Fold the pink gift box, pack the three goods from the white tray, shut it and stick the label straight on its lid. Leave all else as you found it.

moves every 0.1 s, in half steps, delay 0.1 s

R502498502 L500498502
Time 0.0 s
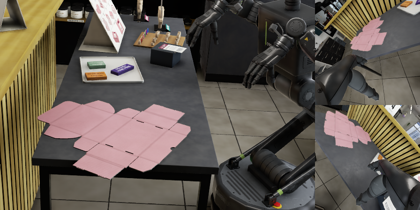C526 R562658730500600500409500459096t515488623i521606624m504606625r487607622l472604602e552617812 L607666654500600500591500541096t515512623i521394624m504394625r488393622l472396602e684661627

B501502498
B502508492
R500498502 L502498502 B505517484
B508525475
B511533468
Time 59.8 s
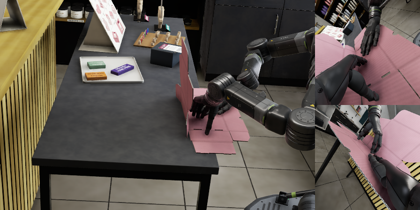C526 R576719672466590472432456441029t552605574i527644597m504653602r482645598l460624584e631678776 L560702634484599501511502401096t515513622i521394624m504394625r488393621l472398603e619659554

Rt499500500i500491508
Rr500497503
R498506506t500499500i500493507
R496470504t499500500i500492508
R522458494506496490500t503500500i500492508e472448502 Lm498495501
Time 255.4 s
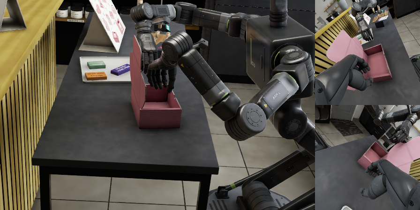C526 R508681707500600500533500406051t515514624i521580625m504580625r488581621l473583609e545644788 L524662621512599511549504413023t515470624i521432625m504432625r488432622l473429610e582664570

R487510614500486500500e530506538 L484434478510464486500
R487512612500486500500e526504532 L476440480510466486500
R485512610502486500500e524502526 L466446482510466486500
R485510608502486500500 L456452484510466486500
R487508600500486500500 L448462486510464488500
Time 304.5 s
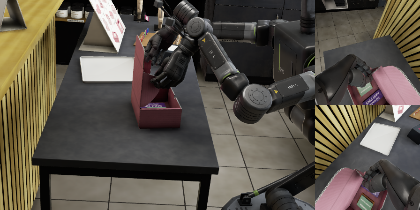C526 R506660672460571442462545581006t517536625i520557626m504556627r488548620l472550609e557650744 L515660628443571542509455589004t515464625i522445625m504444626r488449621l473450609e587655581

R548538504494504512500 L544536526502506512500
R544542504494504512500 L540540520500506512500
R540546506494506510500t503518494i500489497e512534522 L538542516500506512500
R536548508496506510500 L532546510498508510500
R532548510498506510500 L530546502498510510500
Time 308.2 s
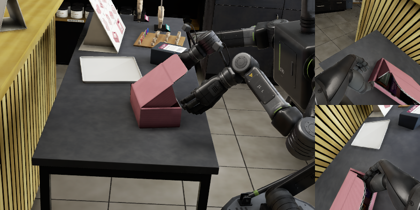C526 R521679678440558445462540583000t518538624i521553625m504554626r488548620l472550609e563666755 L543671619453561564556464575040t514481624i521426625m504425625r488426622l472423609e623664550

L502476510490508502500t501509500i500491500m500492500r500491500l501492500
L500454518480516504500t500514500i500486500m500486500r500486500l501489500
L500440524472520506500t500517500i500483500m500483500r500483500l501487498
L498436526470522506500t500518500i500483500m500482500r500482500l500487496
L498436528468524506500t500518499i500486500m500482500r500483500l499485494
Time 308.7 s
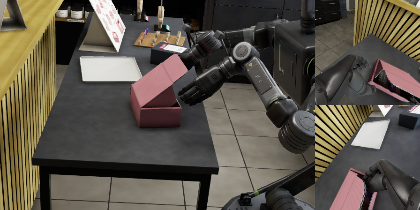C526 R521679678440558445462540583000t518538624i521553625m504554626r488548620l472550609e563666755 L543662622458569559565477573072t515496624i521409626m504409625r488409622l473410609e617660552

L496436530468526504500t500513499i500491499r500490500l499488495
L494436530468524504500i500493499r500493500
L492436534468524506500e458444526
L490440536468524506500
L486442538468524506500
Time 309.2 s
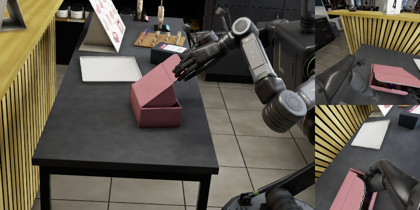C526 R521679678440558445462540583000t518538624i521553625m504554626r488548620l472550609e563666755 L541647629466582546580499560096t515512623i521395624m504394625r488393622l472397603e605648559

L480448542468524506500
L474452544468524506500
L468464548470524506500
L464476550470524506500
L460492552470526506500
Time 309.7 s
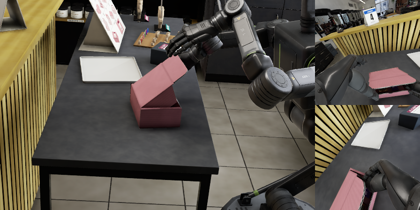C526 R521679678440558445462540583000t518538624i521553625m504554626r488548620l472550609e563666755 L535636640470591529590517539096t515512623i521395625m504394625r488393622l472397603e595636569

L458502550468526506500
L456514548468524506500
L458520544470522506500
L458528540470524506500
L460532538470524508500e484498530
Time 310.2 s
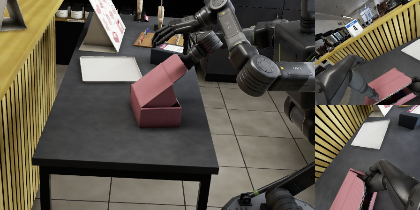C526 R521679678440558445462540583000t518538624i521553625m504554626r488548620l472550609e563666755 L523639651471595509595528512096t515512623i521395625m504394625r488393622l472397603e588632581

L462536536470524508500e486500528
L466536534472522506500
L486534520484508504500
L508526504498494504500
L514512496504490502500
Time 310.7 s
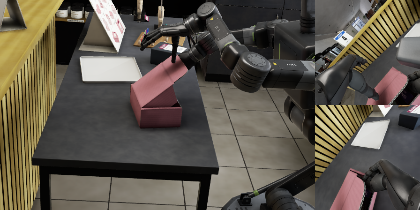C526 R521679678441558445462540583000t518538624i521553625m504554626r488548620l472550609e563666755 L516648658467594493594533491096t515512623i521395625m504394625r488393622l472397603e584632588

L508502496
L502498498500498500500
L502498500
hold
R502498500t503509497i499496499m500497499
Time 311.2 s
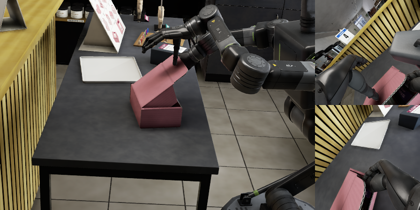C526 R521679678441558445462540583000t518538624i521553625m504554626r488548620l472550609e563666755 L517649658466594493594533495096t515512623i521395625m504394625r488393622l472397603e584633588

R502496502500498500500t500501500i500500501m500499500
R500494502t500499500i500501500m500501500r500501500l500501500
R500494502t500499500i500502500m500502500r500502500l500502500
R502492500498498500500t501499499i500503499m500503499r500503500l500503500
R502492500500496500500t501498500i500503500m500503500r500504500l500504500 Lt501501500
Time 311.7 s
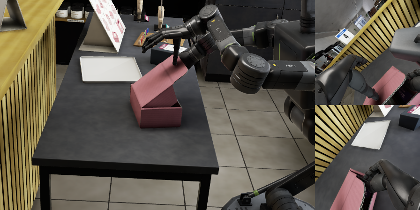C526 R521678678441558444461540583004t518536625i521555626m504556626r488549620l472551609e563665756 L517649658466594493594533495096t514512623i521395625m504394625r488393622l472397603e584633588

R502492500500496500500t499492500i500509500m500510500r500512501l500511500
R502492502t498486500i500513500m501513499r500516501l501516500
R502492502500498500500t497485500i500515500m501519498r500520501l500521500
R500494502500498500500t498490500i500511500m501517498 Lt501502500
R500494502500498502500m500506500r500509500l500509500
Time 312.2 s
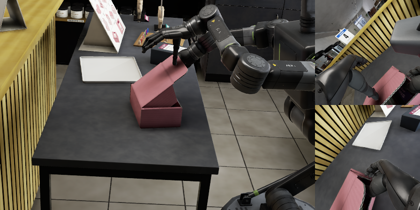C526 R521677679443558442459540582035t516522624i521571625m505574625r488569621l473571610e564665757 L517649658466594493594533495096t515511623i521395625m504394625r488393622l472397603e584633588

R502494502500498502500m499498501
R510490502500494500500 Lt501502500
R522484504500488500500
R534478512500482500500e510486536
R544474522500478500500 Lt501501500
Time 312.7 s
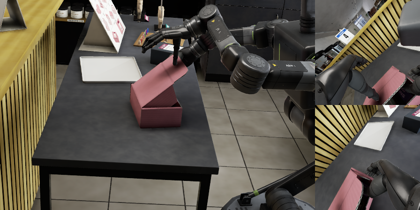C526 R524675680446558439454540579040t515519624i521574625m504575625r488575621l473577610e564664759 L517649657466594493594533495096t515512623i521395625m504394625r488393622l472397603e584633588

R536474544500472500500
R515482572500466500500
R495490592500464500500
R485496598500462500500e603474625
R487496574500470500500e583472589
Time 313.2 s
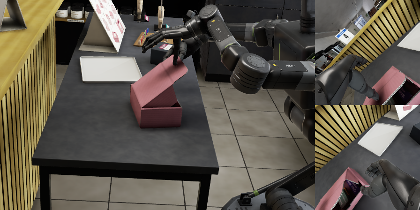C526 R528671695465558427434540564040t515519624i521574625m504575625r488575621l473577610e576660782 L517649658466594493594533495096t515512623i521395625m504394625r488393622l472397603e584633588

R492496538
hold
hold
hold
hold
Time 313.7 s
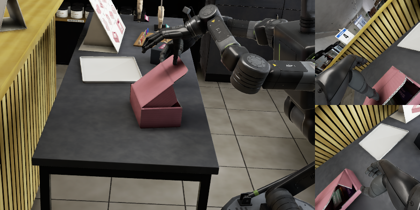C526 R527671702472558423428541557040t515519624i521574625m504575625r488575621l473577610e587657793 L517649658467594493594533495096t516512623i521395625m504394625r488393622l472397603e584633588

hold
Lt500502499
R504496496
hold
Lt500501499
R502498498
hold
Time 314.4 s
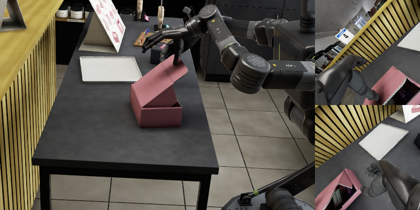C526 R527670702472558424428541557040t515519624i521574625m504575625r488575621l473577610e587657793 L517649658466594493594533495096t515513622i521395625m504394625r488393622l472397603e584633588

Lt502500500
Lt502498501
Lt501497501
Lt500496501
hold
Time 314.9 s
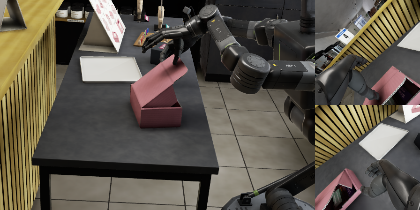C526 R527670702472558424428541557040t515519624i521574625m504575625r488575621l473577610e587657793 L517649658466594493594533495096t516511623i521395625m504394625r488393622l472397603e584633588

hold
Lt499499500
hold
hold
hold
hold
hold
hold
hold
hold
hold
hold
hold
hold
hold
hold
hold
Lt501500500
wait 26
Lt500500501
Lt500500501
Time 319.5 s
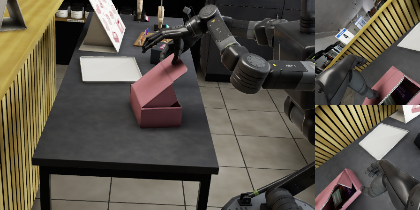C526 R527670702472558424428541557040t515519624i521574625m504575625r488575621l473577610e587657793 L517649658466594493594533495096t516507623i521395625m504394625r488393622l472397603e584633588

Lt500501500
hold
Lt500502499
hold
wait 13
R500498498t500496500i500504500m500503500r500503500l500504500 L510518498502496500500
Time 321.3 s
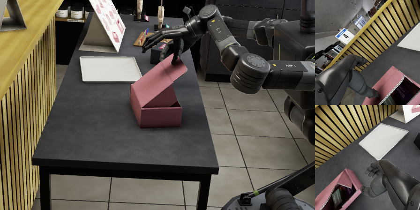C526 R527670702472558424428541557040t515519624i521574625m504575625r488575621l473577610e587657793 L517649658466594493594533495096t516507624i521395625m504394625r488393622l472397603e584633588

R500498498502498500500t500491500i500509500m500509500r500509500l500507500 L518538496502490500500
Rt500486500i500514500m500514500r500514500l500513499 L522550496504486500500
Rt500483500i500517500m500517500r500517500l500515497 L520550494504486502500e500524498
Rt500482500i500515500m500518500r500515500l500515495 L520550494504486502500e500524498
R502498500t500482499i500514500m500518500r500518500l500512495 L520550494506486502500e500526500
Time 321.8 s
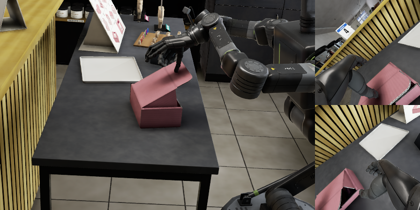C526 R527671702473559424428540557067t515506625i521588626m504588626r488589621l473590609e587657793 L520658657467594492594534504096t516507624i521395625m504394625r488393622l472397603e583638587

Rt500487498i500510499l499510495 L518552494506486502500
Ri500508498 L516550494504486502500
L514552494504486502500
R500498496500498502500r500501500 L512548494504486502500
R494496488506490506500 L508530496
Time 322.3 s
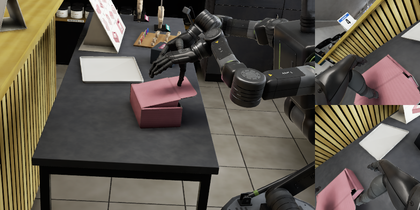C526 R527671702473559424428540557096t515488623i521602625m504606626r488606622l472603603e587657793 L524671656466594492592535517096t515508623i521395625m504394625r488393622l472397603e583646588

R488496478512482508500 L504510498502496500500
R482496472516474510500
R478500470518472512500 L502498498
R478500470518470514500
R478498468518470514500
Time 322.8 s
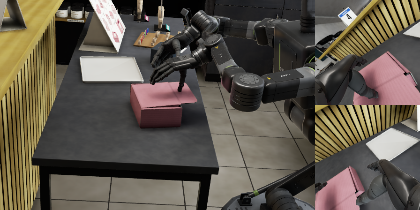C526 R523671697481565426417530547096t515488623i521602625m504606626r488607622l472603603e583657790 L525676656467594492592534521096t515508623i521395625m504394625r488393622l472397603e583648588

R478498468520470514500
R476498468520470514500
R478500468520470512500
R478498468518470512500
R478498468518470512500
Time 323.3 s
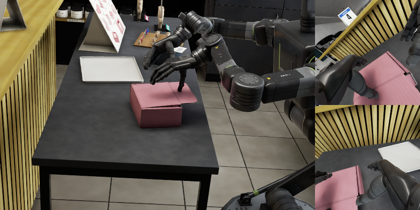C526 R517672690492575435404513526096t515488623i521602625m504606626r488607622l472603603e577657783 L525676656467594492592534521096t515508623i521395625m504394625r488393622l472397603e583648588

R478498468518470514500
R478500468520470514500
R478500466520470514500 Lt501500500
R478500466520470512500
R478498466520470514500
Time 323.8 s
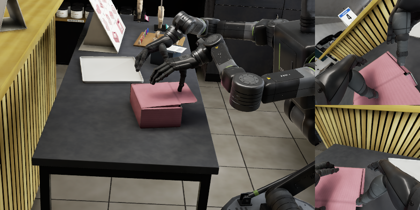C526 R511673682499585447400500500096t515488623i521603625m504606626r488607622l472603603e571656775 L525676656467594492592534521096t515508623i521395625m504394625r488393622l472397603e583648588

R478500468518468514500i500503499e478484468
R478500468518468514500
R478500468520470512500
R480500466520470512500
R480500466520470514500
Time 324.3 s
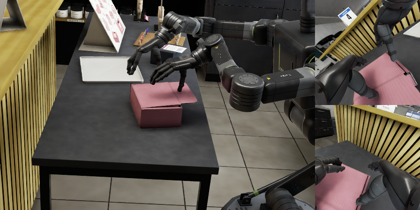C526 R505674675502593463404491472096t515488623i521604625m504606626r488607622l472603603e565653767 L525676656467594492592534521096t516508623i521395625m504394625r488393622l472397603e583648588

R480500466518470514500
R480500468518470514500
R480500468518470514500
R480500468520470514500 Lt500500499
R480500466520470512500
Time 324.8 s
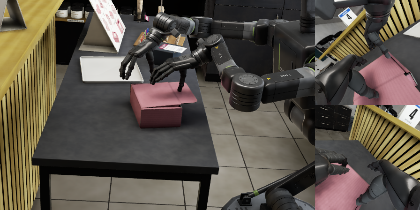C526 R499675667499598479417488446096t515488623i521604625m504606626r488607622l472603603e560650756 L525676656467594492591534521096t516508623i521395625m504394625r488393622l472397603e583648588

R482500468518470512500
R482500470518470512500
R484500472516474512500 Lt501500500
R486500476514478512500
R492500484510486508500
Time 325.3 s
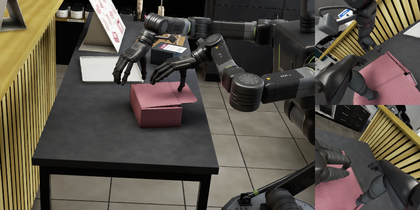C526 R493675660493600494435491424096t515488623i521604625m504606626r488607622l472603603e557647743 L525676655467594492591534521096t516508622i521395625m504394625r488393622l472397603e583648588

hold
hold
hold
hold
hold
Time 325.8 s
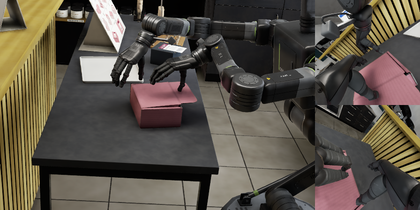C526 R492676658489599498440492420096t515488623i521604625m504606626r488607622l472603603e557646740 L525676655467594492591534521096t517508622i521395625m504394625r488393622l472397603e583648588

hold
L500498498
Lt499500500
hold
hold
hold
hold
hold
hold
hold
hold
hold
Lt499500500
hold
hold
hold
hold
hold
Lt499500500
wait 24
R502518502
R500538504
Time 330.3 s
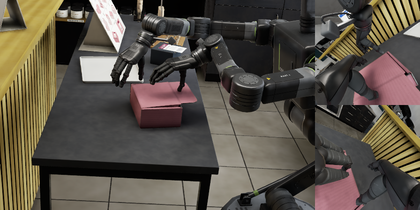C526 R492676658489599498440492420096t515488623i521604625m504606626r488607622l472603603e557646740 L525676655467594492591534521096t516508622i521395625m504394625r488393622l472397603e583648588

R500546504498500498500 Lt499502501
R500532500 L506498500
R502518500500500500500e500504500 L518498502t499502500
L532500504t500502500
Rt501502501 L530510506502500490500e500500500
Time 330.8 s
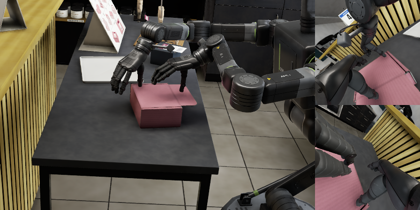C526 R492683658490599498440492420096t514487622i521604625m504606626r488607622l472603603e557650740 L527675655466594492591534521096t515510623i521395625m504394625r488393622l472397603e583648588

L522522508504500480500
Rt502502501 L510530506506500474500
L504534502506500476500
Rt502502501 L500536500500500494500
L498536500496500516500t500501500
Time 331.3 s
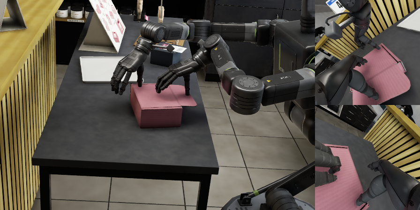C526 R492683658491600498440493420096t514487623i521604625m504606626r488607622l472603603e557649740 L531682657482598496596518523096t515511623i521395625m504394625r488393622l472397603e584651588

Rt502502501 L496532500492502532500
L494524498492502534500t501501500
Rt503502501 L494516498494500524500
Lt501500500
L500504500500500502500
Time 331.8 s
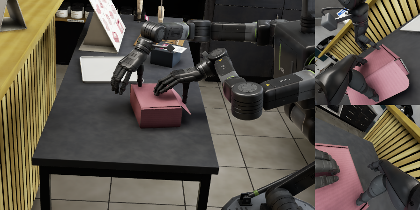C526 R492683658491600499440493420096t514488623i521604625m504606626r488607622l472603603e557649740 L529687656463593492590538521096t514514622i521395625m504394625r488393622l472397603e584655588

L504500500500500494500t502498501e498492498
Rt503502501 L510494500504500482500t502497501e498486500
L516488504506500474500
L532484506504500478500t501497501
L542484510502500488500
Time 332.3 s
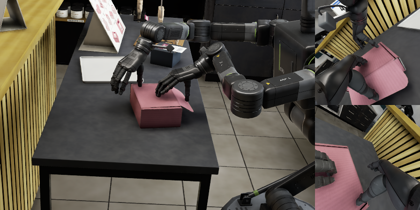C526 R492683658491600499440493420096t515487623i521604625m504606626r488607622l472603603e557649740 L532686657477597495595524522096t515512623i521395625m504393625r488393622l472397603e584653588

Rt503503501 L532488508
L514492504t500501500
L502496500500500500500t499501500
hold
hold
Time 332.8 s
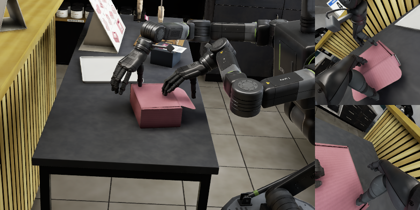C526 R492683658491600499440493420096t515487623i521604625m504606626r488607622l472603603e557649740 L537684658480598495595521522096t516512623i521395625m504394625r488393622l472397603e584653588

hold
hold
hold
Rt503504501
hold
hold
hold
hold
hold
Rt503505501
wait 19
Rt502504500
hold
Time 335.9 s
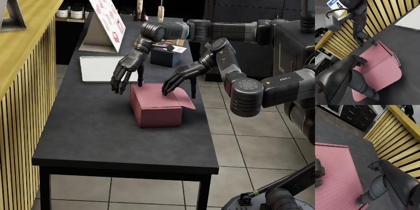C526 R492683659491600499440494420096t515488623i521604625m504606626r488607622l472603603e557649740 L537684658480598495595521522096t515512623i521395625m504394625r488393622l472397603e584653588

hold
Rt503504501
hold
Rt503505501
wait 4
L506502500498500504500t500493501i500504501m500503500r500503500l500503502
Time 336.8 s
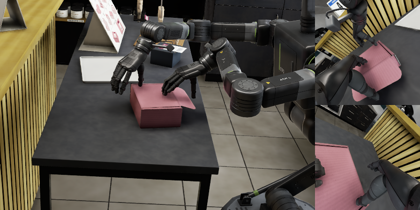C526 R492683659491600499440494420096t515488622i521604625m504606626r488607622l472603603e557649740 L537684658480598495595521522096t515512623i521395625m504394625r488393622l472397603e584653588

R502508498 L512504502498500510500i500505501m500505500r500505500l500504502
R502494498 L514506504498500512500
R500478500496498502500t503505501 L512504502498500512500m500505500r500504500
R492476502498486504500 L504504500498500512500r500504500
R488484508500474506500t498498501 L498502498498500510500
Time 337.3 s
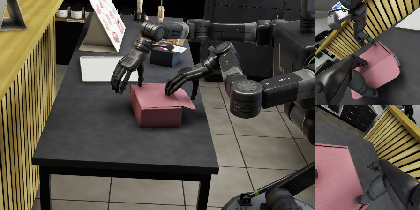C526 R492682658491600498441493420096t518492623i521604625m504606626r488607622l472603603e557648740 L539686658473596494594528521088t515505624i521404627m504399625r488398622l472401605e584654588

R486496508502466506500t497497501 Lt500497501i500493498
R484500510502462506500t497496500 Lt500492501i500496499m500501500
R484500508504462506500 L500500500t500487501i500499499m500502500r500502500l500502501
R484500508504462506500 Lt500486501i500502500m500503500
R490502502504464506500 Lt500491501i500501500
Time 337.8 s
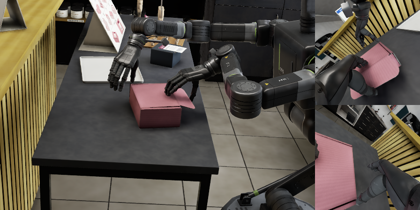C526 R487680661487599497466493406096t515488623i521604625m504606626r488607622l472603603e557648736 L538686658469595493592532521082t515500625i521403627m504402625r488402622l472401605e584655588

R498508498504464506500 Lt500495500m500502500r500503500l500502501
R512516486506462506500 Lt500498500i500498499l500502501
R524522476506462506500 Lt500500499i500497499
R534526468506462506500 Lt500501500m500499500
R534528470506466506500 L500498500500500502500t500501500r499501500
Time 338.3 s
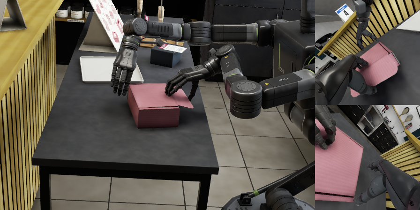C526 R488683658483599496499496400096t515488623i521604625m504606626r488607622l472603603e556648726 L538686658468595493592532521077t515496625i521404627m504404625r488405622l473405607e584655588

R528526482504478504500 L494492498498500508500m499500500r499502500l500501501
R522520494 L488486496496500518500e498488498
R514510502 L486482496494500524500t500499500
Rt505501501 L486482496494500530500t500497500i500495498
R508508502t507501501i503502500 L488482496492500532500t500502500i501493498m500498500r500494500l499494497
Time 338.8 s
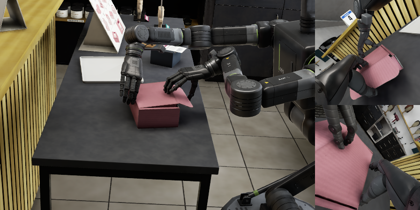C526 R493688654481598495516498401096t510487622i519605624m504606626r488607622l472603603e557651724 L536684658459591491588542520083t515503624i521405627m504404625r487407622l473407608e584653588

Rt508501501 L488484496492500534500
Rt507501501 L492486498494500522500t501502501
Ri503502500 L494492498498500510500i500495498
R502500500500500500500t504500500i502501500 L498496500
hold
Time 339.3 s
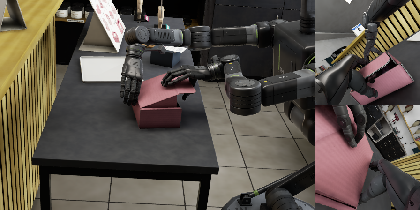C526 R493689654482598496516498401096t516488623i521607624m504606626r488607622l472603603e557652725 L532680657441580486578560517089t515506624i521403627m504402625r487401622l473405607e583653589

hold
R502498500t502500500 L502498500t500498500
Rt501500500i501499500
Rt500499500
Ri501499500
Rt500499500
